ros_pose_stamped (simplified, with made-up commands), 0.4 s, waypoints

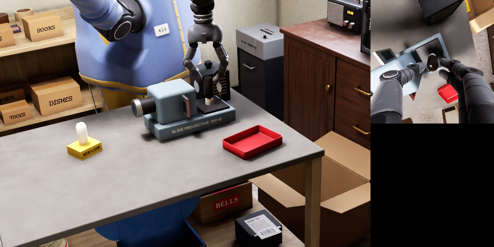R 630 -338 157, 0 0 -100, 79 61 0, 33, tips 0 -29 177, 15 27 178, -15 27 179. Camera 1771 -1643 824, -63 65 -43, 74 66 -8
pose: {position: {x: 0.6299, y: -0.3379, z: 0.1575}, orientation: {x: 0.441, y: 0.897, z: 0.002, w: 0.002}}
gripper: {position: 0.0332}
thumb: {thumb_x: 0.0000, thumb_y: -0.0288, thumb_z: 0.1769}
index: {index_x: 0.0152, index_y: 0.0267, index_z: 0.1780}
middle: {middle_x: -0.0152, middle_y: 0.0273, middle_z: 0.1786}

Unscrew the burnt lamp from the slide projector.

pose: {position: {x: 0.6291, y: -0.3375, z: 0.1469}, orientation: {x: 0.548, y: 0.837, z: 0.002, w: 0.002}}
gripper: {position: 0.0334}
thumb: {thumb_x: 0.0000, thumb_y: -0.0291, thumb_z: 0.1769}
index: {index_x: 0.0152, index_y: 0.0264, index_z: 0.1780}
middle: {middle_x: -0.0152, middle_y: 0.0274, middle_z: 0.1786}
